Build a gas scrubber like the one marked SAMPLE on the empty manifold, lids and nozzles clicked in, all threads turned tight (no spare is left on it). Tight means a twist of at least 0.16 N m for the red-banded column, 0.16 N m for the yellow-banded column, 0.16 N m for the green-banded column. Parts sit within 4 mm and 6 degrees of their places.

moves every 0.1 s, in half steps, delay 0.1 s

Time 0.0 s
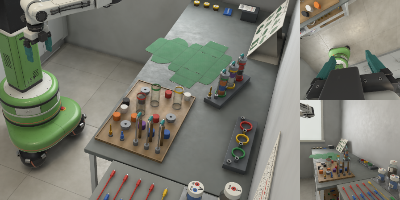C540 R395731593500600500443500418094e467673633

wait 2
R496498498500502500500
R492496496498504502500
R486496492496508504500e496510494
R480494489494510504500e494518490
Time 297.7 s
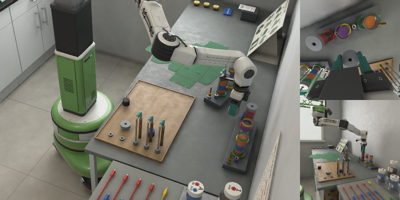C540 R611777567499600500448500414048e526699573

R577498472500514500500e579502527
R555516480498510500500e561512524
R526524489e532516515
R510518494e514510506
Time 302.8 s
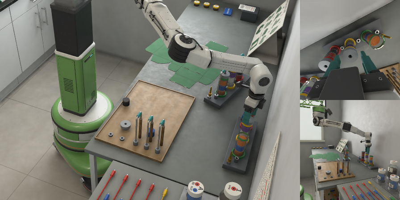C540 R626780562500600500440500420066e543703578

R397488533500508500500e391484468
R381506538502510502500e379498476
R375514542502512500500e378504484
R375518542502514500500e380502492
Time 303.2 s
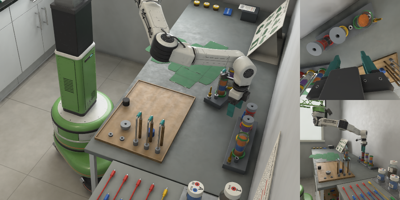C540 R606777568500600499436500423066e522700572

R375518540502514500500
R375518536502514502500
R375518532500514502500
R375518528500516500500e381500526
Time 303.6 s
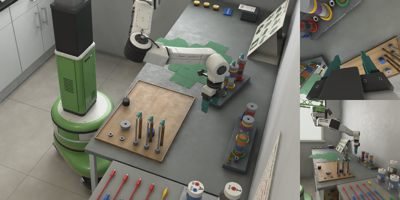C540 R580780576501600500429500430066e496701572

R373518524502516500500
R371518518502516502500
R371518514500516502500
R372518510500514500500
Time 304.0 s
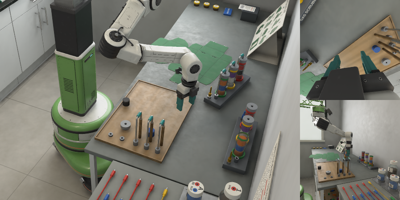C540 R553784581500600500421500439066e470702579

R372516504500514500500e386484574
R372518500502514500500e397478579
R372520498502514502500e405476583
R374524496500512502500e417482585
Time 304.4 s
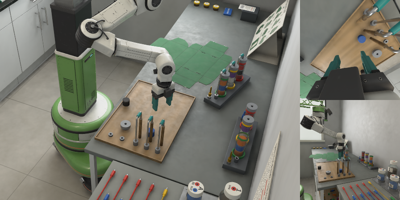C540 R526788582501600500415501447066e446700595

R376532494500512500500e427488588
R384544494500510500500e439496582
R396558497500508500500e460510565
R420568497500506502500
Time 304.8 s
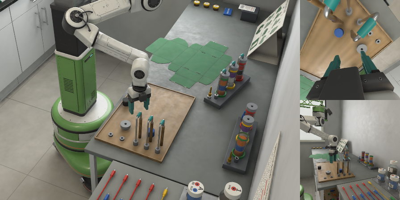C540 R500795581501600500411501455066e430697613

R452566498
R480554499
R492534500
R498518500
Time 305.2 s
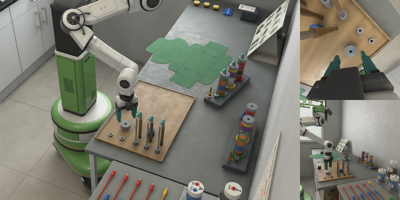C540 R489808581500600500410500457066e427704620

R500508498
R502504500
hold
R500500500
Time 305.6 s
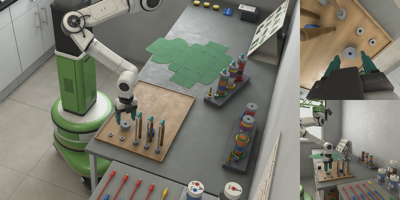C540 R488811581500600500410500457066e428706620

hold
hold
R500516500
R500534500
R502540500
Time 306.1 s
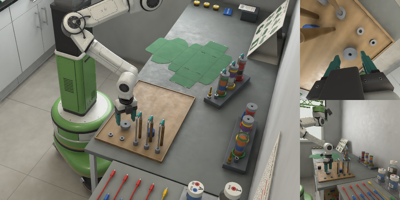C540 R488813581500600500410500457066e428707620

R502534500
R500520500
hold
hold
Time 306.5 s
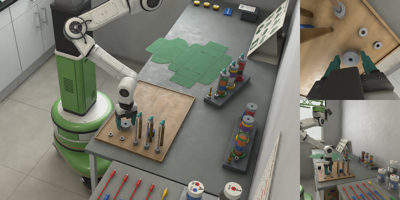C540 R488819581500600500410500457066e429712620

hold
R498500500500502500464
hold
R500500500
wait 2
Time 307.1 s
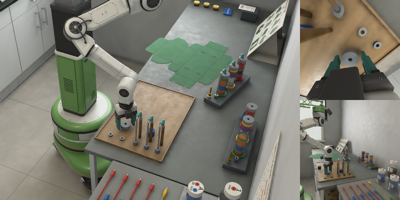C540 R488819581500600500409500458066e429712620

hold
hold
hold
R500486500
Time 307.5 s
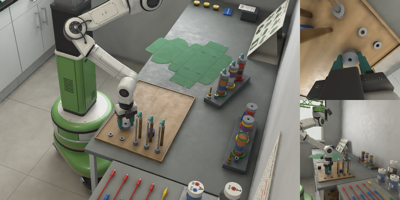C540 R488819581500600500409500458048e429712620

R502464500
R510436500
R524410503500498500500
R546400503
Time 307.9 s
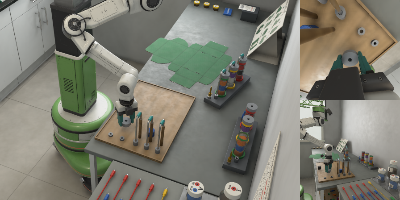C540 R489812581500600500409500458048e428708620

R574404506500496500500
R600420507500494500500e536472437
R614438508500494500500e553488422
R622456510500494500500e567504414
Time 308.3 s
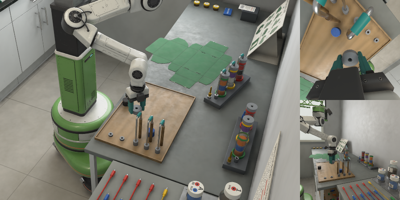C540 R504793582500600500410500455048e431698612

R628468510500492498500e585516411
R630474506500490498500e599520411
R630478500502490500500e609516414
R630480490500490500500e615512422
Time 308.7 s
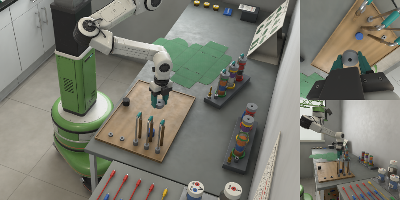C540 R530785583500600500413500450048e449700593

R629480482500490500500e618506432
R625478472500490498500e618500444
R625478462500490498500e618498454
R622478450500490500500e613496464
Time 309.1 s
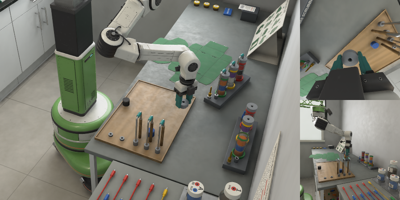C540 R557781580500600500417500444048e474702578

R616478442500490500500e615490472
R610478434498490498500e605488481
R606478425498492498500e606488487
R603482419498492500500e604492495
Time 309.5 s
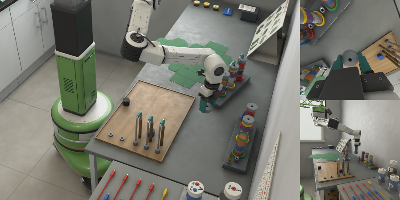C540 R582776568500600501421500438048e498700572

R601484415500492500500e612494502
R599488415498492498500e614498510
R595498417498494498500e617506520
R580510431498494500500e611510528
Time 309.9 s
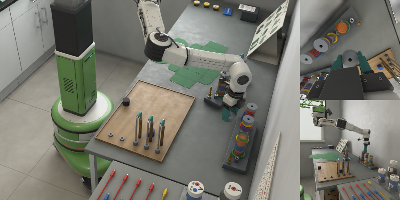C540 R604773551500600501425501434048e522699572

R558526448498496500500
R531530467
R511522484
R500514494
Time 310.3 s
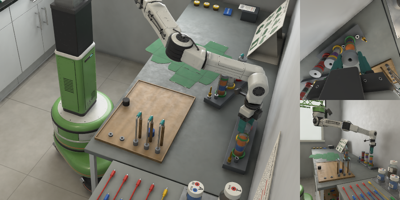C540 R617778540500600501427501432048e542702578

R498510498
R498506498
hold
hold
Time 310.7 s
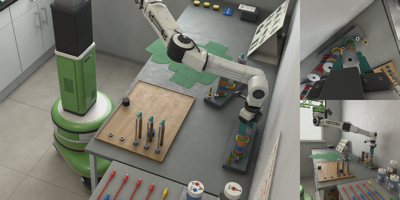C540 R618780539500600500427500432048e542704578

hold
R500500500
R500506500
R500510500
R498512500
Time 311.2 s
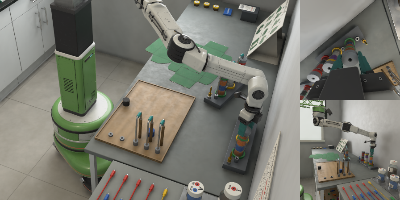C540 R617781539500600500427500432048e543704578

R498510500
R500510500
R500510500
R500512500
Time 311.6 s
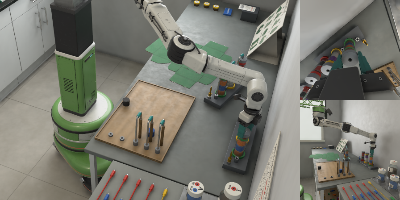C540 R617783539500600500427500432048e543706579

R500512500
R500512500
R500510500
R498510500
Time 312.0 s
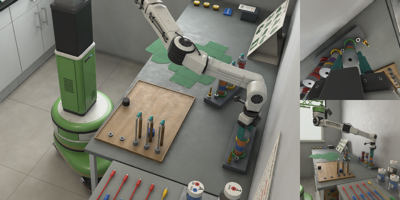C540 R617786539500600500427500432048e544707579

R498514500
R498518500
R498524500
R498526500
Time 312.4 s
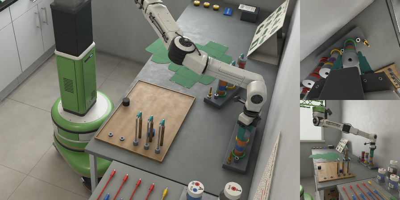C540 R618786539500600500427500432048e544708580

R498532500
R500500498500500500500
hold
hold
R500500498
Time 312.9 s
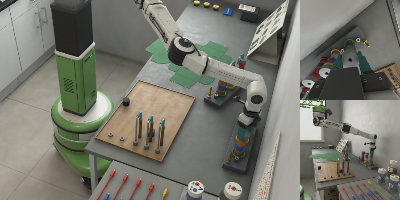C540 R618786539500600500427500431048e544708579

hold
hold
R498500498
R498498498
R498496498
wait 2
R498496498498502500514
hold
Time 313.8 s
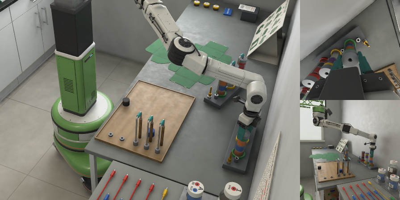C540 R618786539500600500427500431048e544708580

hold
hold
hold
hold
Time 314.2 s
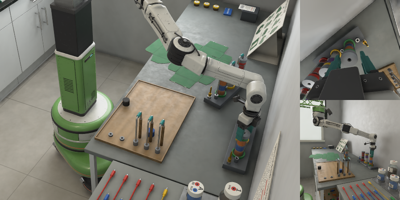C540 R617786539500600500427500432062e543708579

R500486502
R500464502
R480446503500490500500
R442440506500472500500e423460465
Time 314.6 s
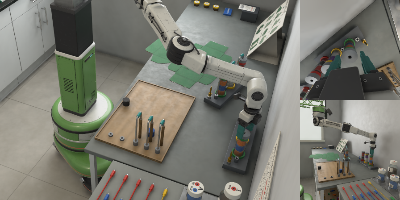C540 R617781539500600499427500431062e542706579

R408450507502454500500e387464464
R392464510502442500500e375474472
R390478512500434500500e381478480
R394486511500430502500
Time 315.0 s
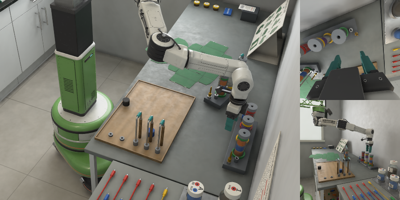C540 R598772541501600500455500411062e522699572

R398488511502428502500
R404488509502428500500
R406490509500430500500e412482507
R408490509500430502500e412478513
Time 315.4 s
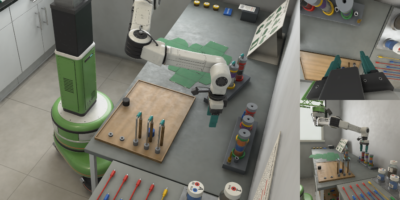C540 R577769543501600500505500400062e499696571

R408488511500430502500e415480517
R408490511502430500500e417484521
R406488509502430500500e417480525
R400490511500430500500e411480533
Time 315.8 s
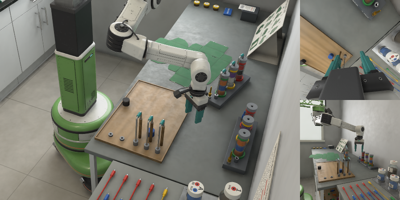C540 R558767545501600500554500416062e481692575

R394492511500432500500
R390500510500436500500
R404520511500448502500
R432534508500466502500
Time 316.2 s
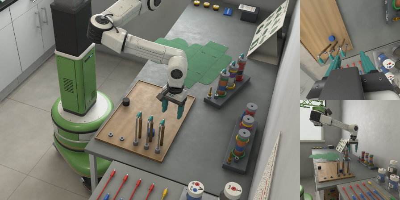C540 R535767547501600500586499450062e461689583

R464538505500482500500
R486530502e492510502
R496516500500498500500
R500508498
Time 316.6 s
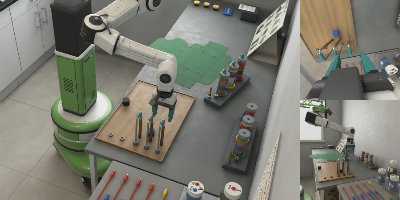C540 R528773548501600500592499460062e455692588

R500504500
hold
hold
hold
R502518502500500500470
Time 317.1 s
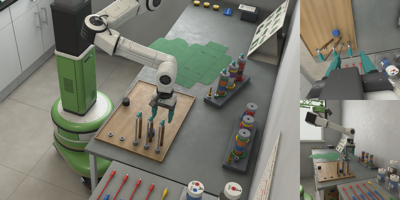C540 R528774548500600500592500461062e455692587

R502536504e508516496
R502544504
R500536502
R500524502
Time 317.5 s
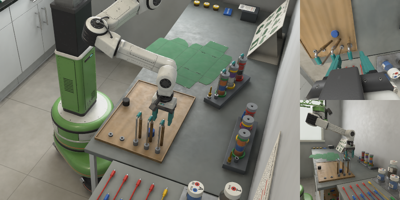C540 R529780549500600500592500461054e456695587

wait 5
R500500500500500500468
hold
hold
hold
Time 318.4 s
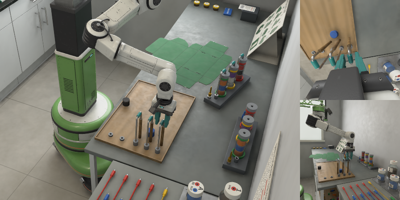C540 R529783549500600500592500461032e456697587

hold
hold
hold
hold
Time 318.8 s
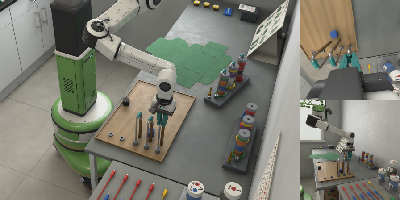C540 R529783549500600500592500461013e456697587

R500486500
R500466500
R500438500
R500410500
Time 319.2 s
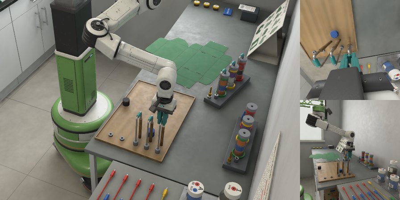C540 R529780549500600500592500461013e456695587

R506392506
R514382512e498424504
R527384525e508422500
R543390539e518428497
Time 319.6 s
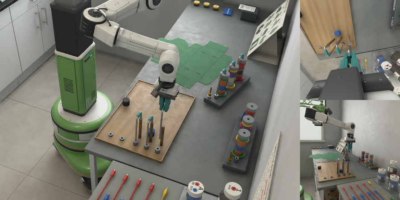C540 R530759550500600499592499461013e454682588

R560414556e530444489
R578446571e547466478
R587476579e557480470
R593502583e573494462
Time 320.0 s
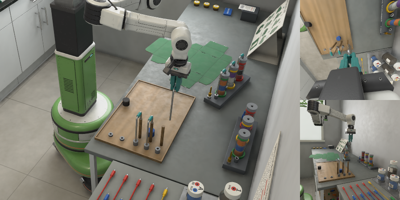C540 R542741561500600499592500461013e460670586

R597518579e583506459
R604524569500498500500e595512457
R608526558
R615526546
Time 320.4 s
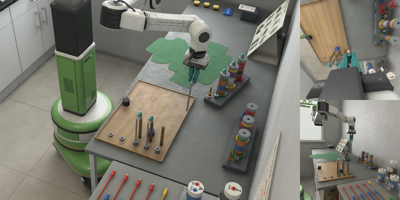C540 R563743577500600499592500461013e478670577

R619526532
R621524518e621526482
R622526504500498498500e618524492
R624524490e620520502
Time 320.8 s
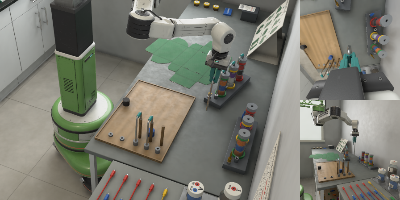C540 R588749585499600500592500461013e504676571

R623526482
R621528476
R615534474
R607540475e599536529
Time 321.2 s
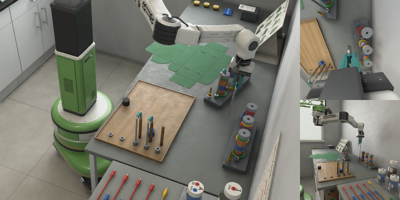C540 R614755582500600500593500462013e529682573

R585546481e583530529
R556546486
R528538491
R510524492
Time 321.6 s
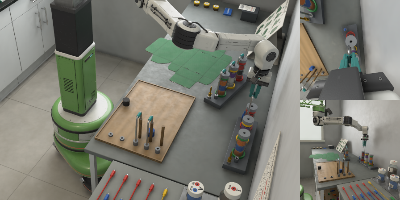C540 R632764579500600500593500462013e547689579

R500512496
R500506500
R498504500
hold
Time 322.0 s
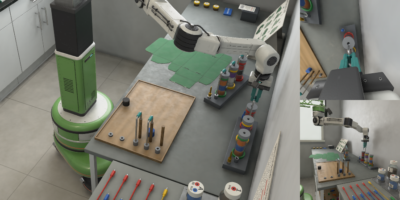C540 R633768578500600500593500462013e549692580

hold
R500498500
hold
R500502500
R500506500500498500500
R500510500
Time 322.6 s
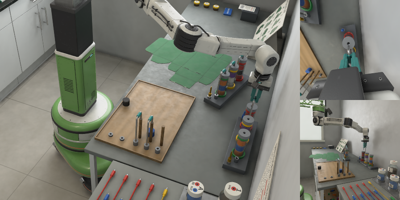C540 R633768578500600500593500462013e548692580

R498510500
R498510500
R500512500
R500512500
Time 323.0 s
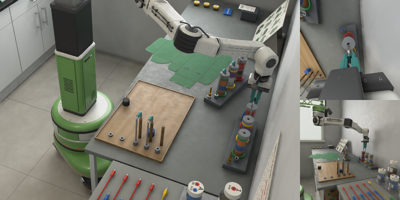C540 R633771578500600500593500463013e548694580

R500510500
R498510500
R500512500
R500512500
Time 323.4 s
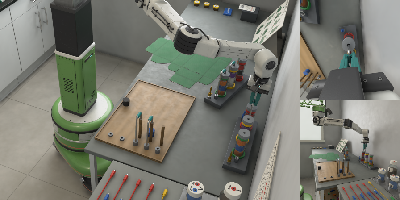C540 R633773578500600500593500463013e549695580

R500510500
R498510500
R500496500
hold
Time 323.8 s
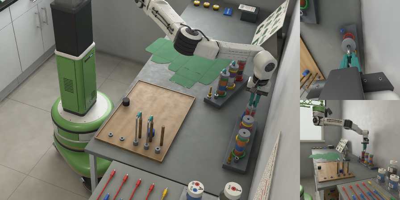C540 R633776578500600500593500463013e549697580

hold
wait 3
R498500500
R498504500
R500506500
